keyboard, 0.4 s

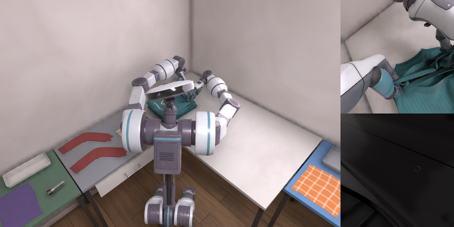R 112 1197 1519, -46 77 -43, -58 -63 -52, 0, tips 20 44 153, 32 62 155, 6 63 155. L -6 1204 1670, -47 77 -43, -57 -64 -52, 1, tips 20 -40 154, 29 -60 154, 5 -61 154. Base. Camera 1292, -3 66 75, 100 5 0

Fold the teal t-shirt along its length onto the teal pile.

R> d10 f12 w9 L> d10 f13 w8 x1
